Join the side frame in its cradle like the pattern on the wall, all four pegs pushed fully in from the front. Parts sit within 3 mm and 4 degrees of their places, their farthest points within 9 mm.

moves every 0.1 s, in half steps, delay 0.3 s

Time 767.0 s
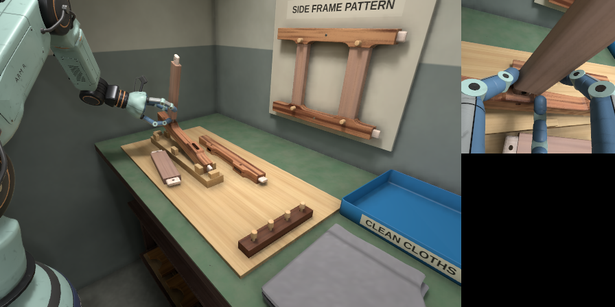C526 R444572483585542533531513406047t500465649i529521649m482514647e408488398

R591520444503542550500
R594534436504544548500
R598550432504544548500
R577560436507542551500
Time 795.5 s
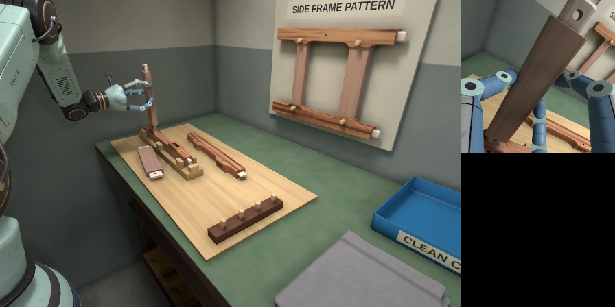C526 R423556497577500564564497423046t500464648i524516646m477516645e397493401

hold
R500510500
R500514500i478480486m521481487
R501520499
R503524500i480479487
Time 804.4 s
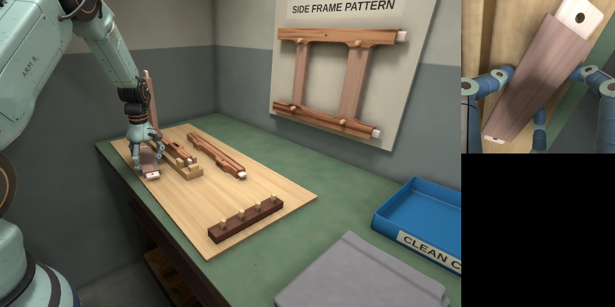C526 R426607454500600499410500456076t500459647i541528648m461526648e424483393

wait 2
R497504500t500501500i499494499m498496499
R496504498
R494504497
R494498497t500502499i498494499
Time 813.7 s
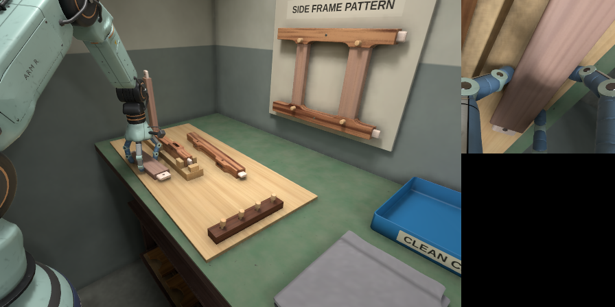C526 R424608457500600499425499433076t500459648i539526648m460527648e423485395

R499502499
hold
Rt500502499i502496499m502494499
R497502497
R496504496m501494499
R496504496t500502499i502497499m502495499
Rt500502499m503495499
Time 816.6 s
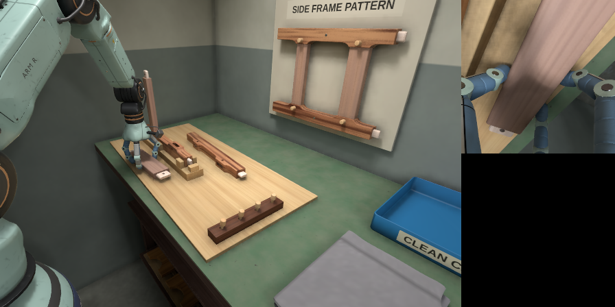C526 R422607456500600499425499433061t500454646i529521645m474522645e422484394

R513436493493470460500
R521440496494466453500i487480493m515476491
R528446498496466452500
R531450501497466450500
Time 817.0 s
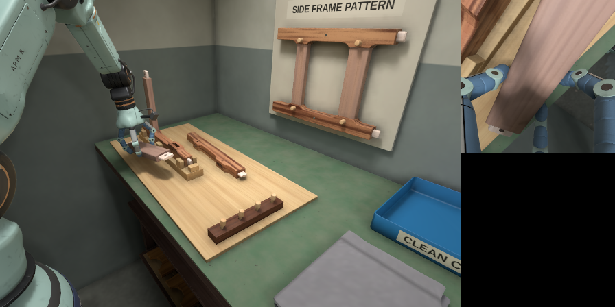C526 R423595454514599497435507424061t500453646i529520645m473521645e418478389

R534454504497466450500i488480493m514475491
R535456502497466448500
R537458504497468448500i489480494m513475491
R535458505499468449500
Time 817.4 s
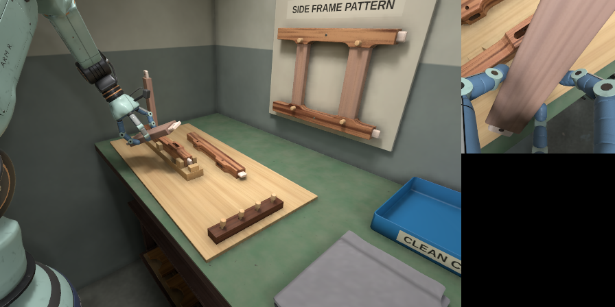C526 R431581454551586503466524409061t500453646i529519645m473520645e413474385

R535460505499468449500i491480494m512475491
R537460504500466448500
R535462502500468448500i492479494m512475492
R535464502499468449500
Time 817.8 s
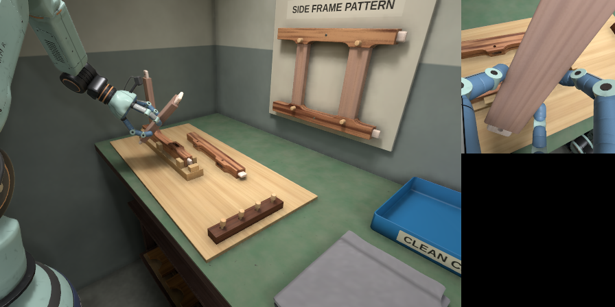C526 R440571456577561518500528404061t500452646i529519645m472519645e409473384

R535468502500466450500
R532474502498466452500i493479494m512476492
R528482501498470455500
R521496499497476462500
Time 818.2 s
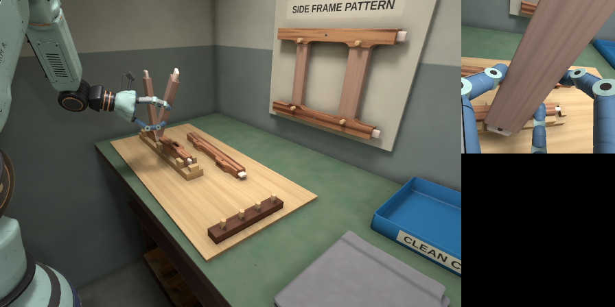C526 R448562457587529538534520408062t500451646i529518645m472518645e409473384

R516506499495480469500
R508518500496488482500
R503528500499496493500
R500520500
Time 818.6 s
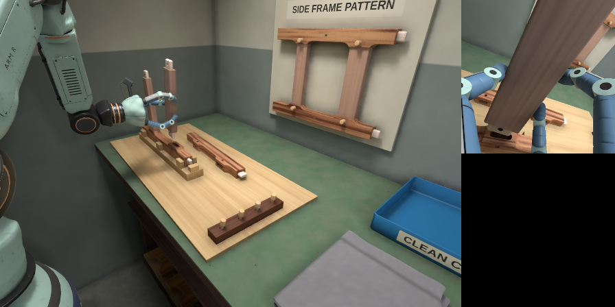C526 R453559457582504557557504418062t500451646i529517645m473518645e413476388

R500506500
hold
hold
R501506499
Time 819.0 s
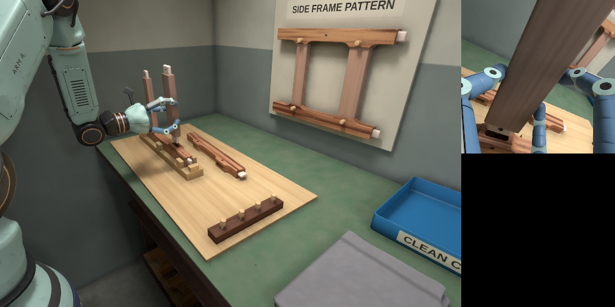C526 R454563457580500560560500420062t500451646i529517645m473518645e414481392

R502510496501498501500
R500512497
R501512499
R500514500
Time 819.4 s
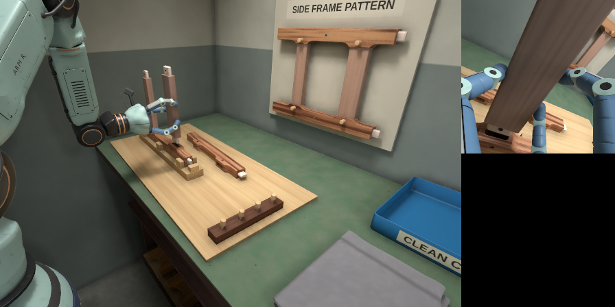C526 R454564457580500560560500420062t500451646i529517645m473518645e414481392

R500514500
R500508500
R500508500
hold
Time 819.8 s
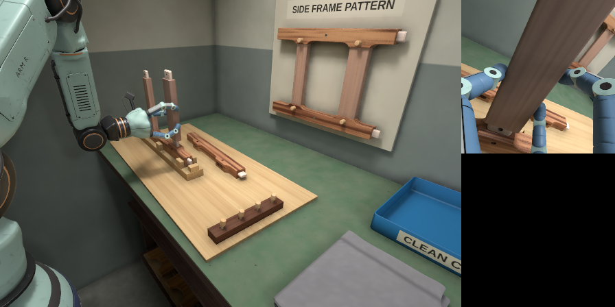C526 R454566457580500560560501420062t500451646i529517645m473518645e415483394

hold
R500514500i491482494m508477492
R500522500
R500528500
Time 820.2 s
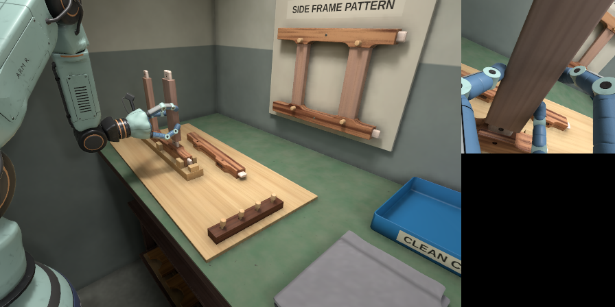C526 R454567457580500560560501420062t500450646i531515645m474518645e414484395

R501532499i474490490m520485489
R501536499
R503540497
R503536497
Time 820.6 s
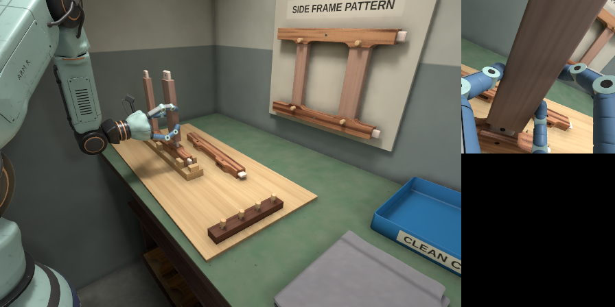C526 R454568457580499560560503420062t500449646i534513645m478517644e414486396

R502536496i486488493m507484493
R503540497
R501540499
R503536497
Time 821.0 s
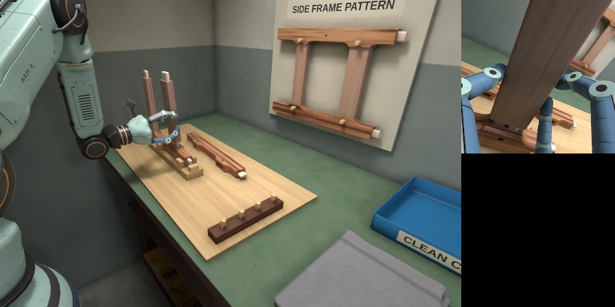C526 R454572457579498561561504421049t500451646i522517643m490519641e414489399

Rm498485497
hold
hold
R502520496t500525495i489491495m500492497
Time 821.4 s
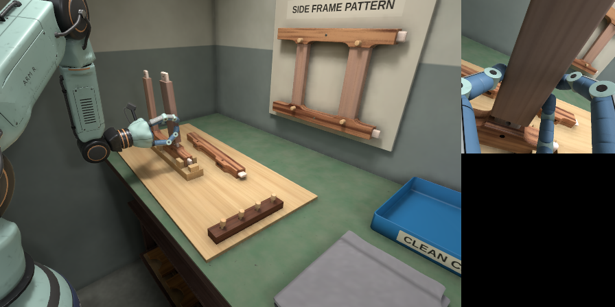C526 R454574457579498561561504421048t500451646i522517643m497518639e415491400

R502512496t500508499i496497498m499497499
R502506496t500499500i501500500m499500500
R502502496t500497500i503501500m497501500
Rt500496500i505502501m496502501
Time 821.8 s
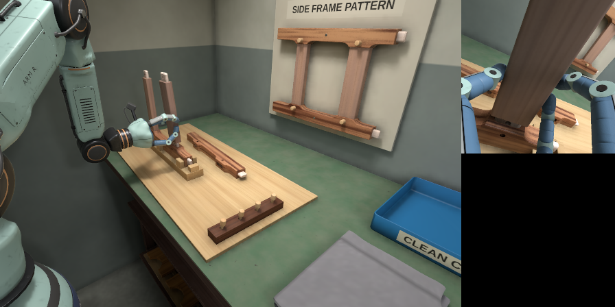C526 R454574457579498561561504421048t500451646i522517643m496519639e415491400

Rt500485500i523511503m467511506
R500500500t500479499i526512503m460513507
Rt500486500i522510502m464511505
Rt500499500m478504501
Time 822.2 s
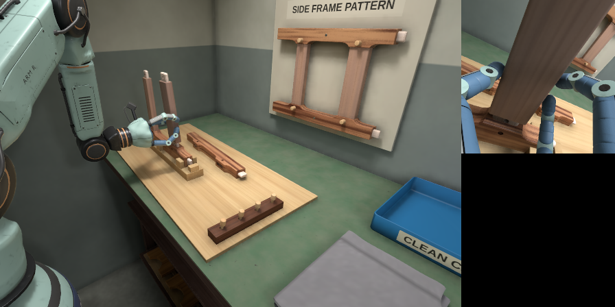C526 R454574457580500561561502420054t500446646i524518643m494520639e414490399

R499500499t500509501i505502500m489500500
R497500497t500510500m494499500
R493500496t500507500
R485500490i501500500
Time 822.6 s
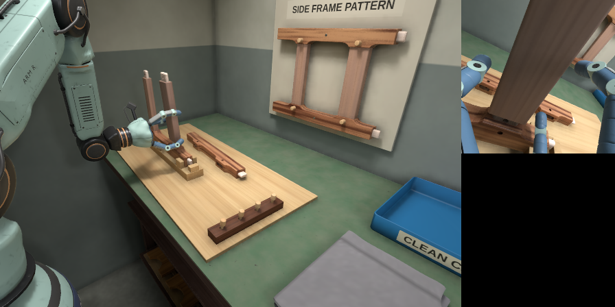C526 R454574457580500560560501420107t500431646i550530647m453531646e414490399

R476500481501502501500
R481494474513504505500
R488484473529508508500
R498476472542512512500
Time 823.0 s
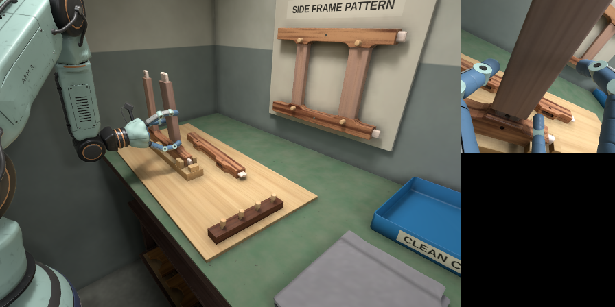C526 R452574455580500560560501420104t500440646i551530647m449530647e413489399

R501472469551514513500
R505472468555516511500
R509472469559518513500
R512472469559520513500
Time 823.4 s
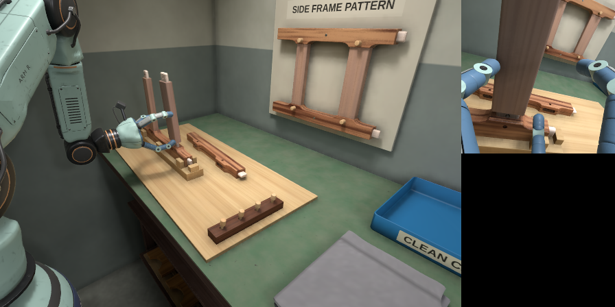C526 R450570449584492554554525420104t500440646i551530647m449530647e409490399

R515474469558520511500
R515476472558520509500
R516478474558520509500
R516478474559520507500
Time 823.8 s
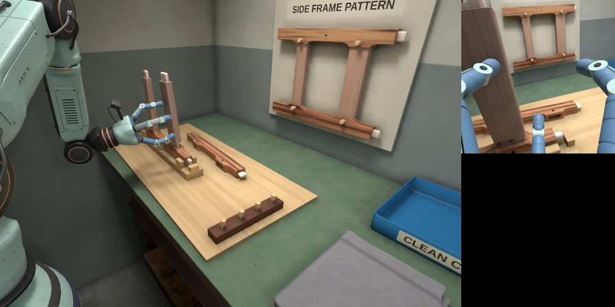C526 R452563441591480535540563433104t500440646i552530647m449530647e408491400

R516478474559520507500
R516480476559520507500
R515480478558522506500
R516480479558524506500
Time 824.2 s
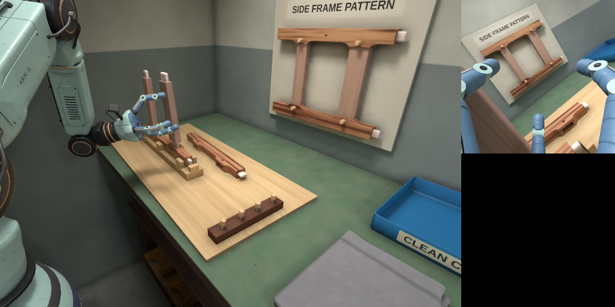C526 R455558435596475515529586458104t500440646i552530647m449530647e408492401

R515480481558522503500
R515480481558524503500
R512482483557524502500
R512480486557526502500
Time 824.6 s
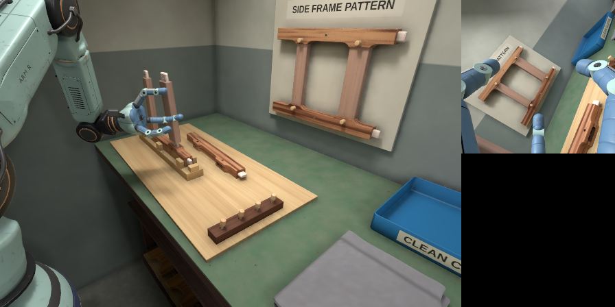C526 R459553429597480484521598501104t500440646i552530647m449530647e410490399

R510480488555526500500
R509480489555528497500
R507480490555528497500
R506478492554528496500
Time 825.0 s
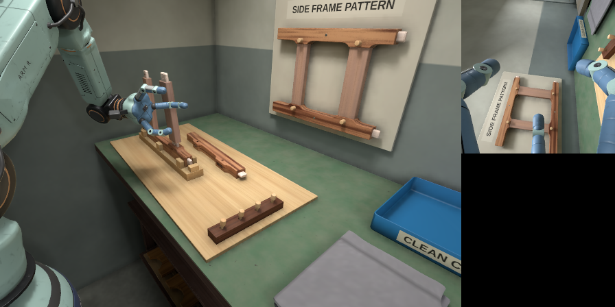C526 R461550425592490463523591534104t500440646i552530647m449530647e413486397

R507478493554530496500
R504478496554532496500
R504478499551532496500
R503478500551532496500
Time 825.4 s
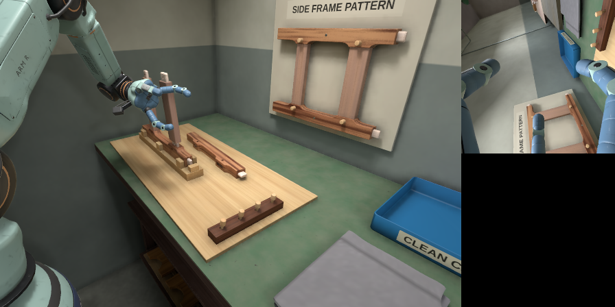C526 R463545422581510442539565565104t500440646i552530647m449530647e417482393

R503480503551534496500
R503480506551534496500
R501480510551534496500
R500480511551536496500
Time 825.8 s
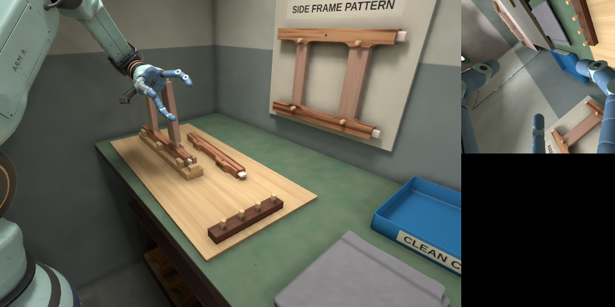C526 R463542421568530433556539574104t500440646i552530647m449530647e420478389

R500482514550538494500
R497484520548538496500
R495486524547538497500
R495490530550540497500
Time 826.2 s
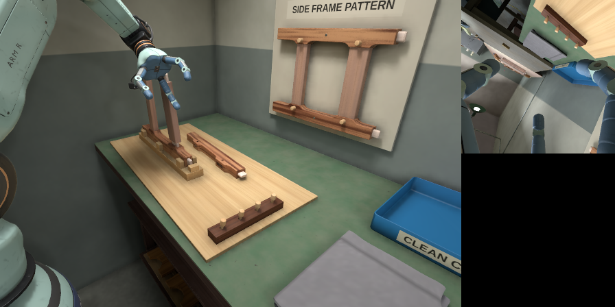C526 R463538423549557434578504562104t500440646i552530647m449530647e424474383

R493494534547540497500
R490498542544542497500
R489504549542544498500
R487510553541544500500
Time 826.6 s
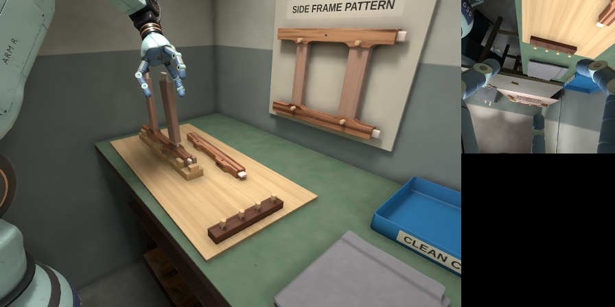C526 R461536430533578447593483533104t500440646i552530647m449530647e426470379

R483514558541546503500
R479518559537548504500
R477520560537552504500
R474518557532554505500
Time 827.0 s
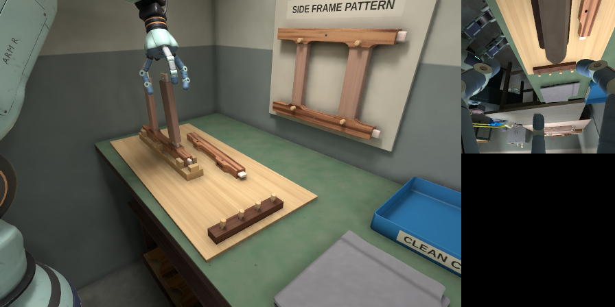C526 R459537440522590463597476499104t500440646i552530647m449530647e428470378

R472518549529554508500
R483518538525552506500
R496516528521550505500
R508514517515542505500
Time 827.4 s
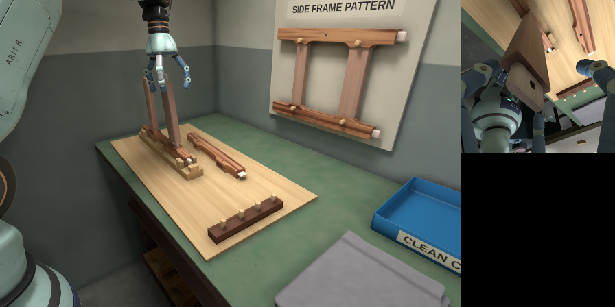C526 R453542455507599485586486451104t500440646i552530647m449530647e429472380

R517514509511532503500
R513524502506516503500
R503530500
R500522500500500500500
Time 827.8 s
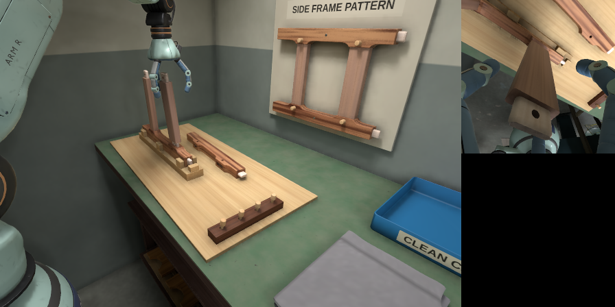C526 R452545461501600497564497423104t500440646i552530647m449530647e430471379

hold
hold
hold
R491506503
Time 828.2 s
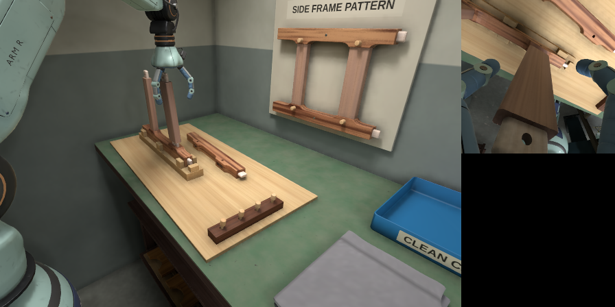C526 R453550461500600499561499420104t500440646i552530647m449530647e431472379

R484512504
R484514504
R491512503
R499510501
R504508499
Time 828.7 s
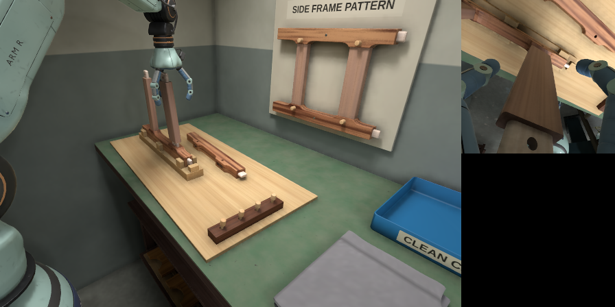C526 R452551461500600499561499421104t500440646i552530647m449530647e430472379

R509506497
R511506497
R510506499
R509508497
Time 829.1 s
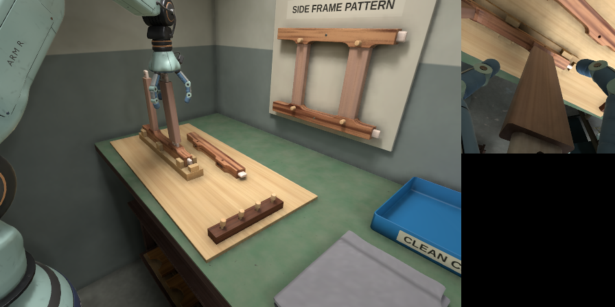C526 R451554461500600499561499421104t500440646i552530647m449530647e430472380

R506512497
R501514499
R500520500
R501524501
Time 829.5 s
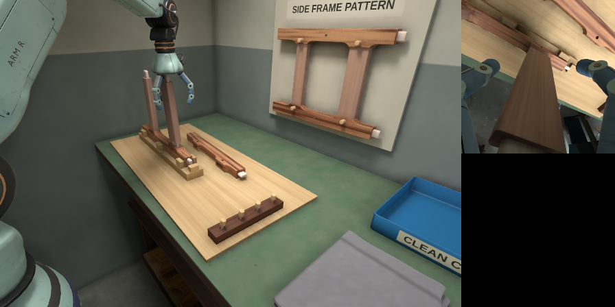C526 R453555461500600499561499421104t500440646i552530647m449530647e431472380

R501524501500500500500
hold
hold
R504524499
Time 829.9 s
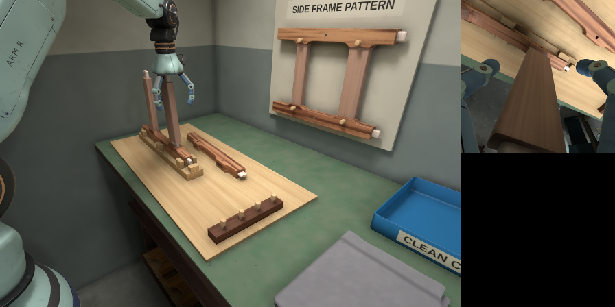C526 R453555461500600499561499421104t500440646i552530647m449530647e431472380

R508524500
R511526500
R510528499
R506532500
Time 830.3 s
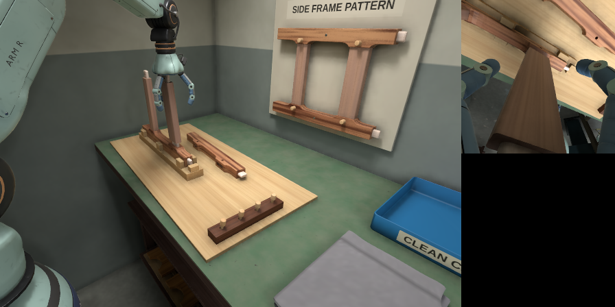C526 R453555461500600500561500420104t500440646i552530647m449530647e431472380

R501536501
R501538501
R501536501
R500532503
